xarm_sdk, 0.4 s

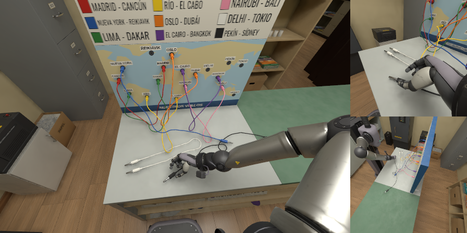R 328 -26 46, -32 61 -72, 89 46 0, 15, tips 12 20 105, 13 59 105, 5 36 62, -9 34 55. Base. Head -6 49. Camera 128 -10 609, 66 -7 -75, -10 -99 0
arm.set_servo_cartesian([327.6, -26.4, 46.4, -179.7, -43.7, 117.5])
arm.set_gripper_position(162)
arm.move_thumb(12.5, 19.7, 104.6)
arm.move_index(12.9, 59.0, 105.5)
arm.move_middle(5.2, 36.3, 62.3)
arm.move_ring(-8.7, 33.9, 55.3)
base.move(0.0, 0.0, 0.0)
head.move(-5.7, 48.7)

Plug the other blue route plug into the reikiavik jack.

arm.set_servo_cartesian([351.5, -45.8, 67.9, -171.1, -39.1, 110.7])
arm.set_gripper_position(159)
arm.move_thumb(12.2, 19.5, 104.6)
arm.move_index(13.2, 58.0, 105.4)
arm.move_middle(5.2, 36.4, 62.3)
arm.move_ring(-8.8, 34.0, 54.6)
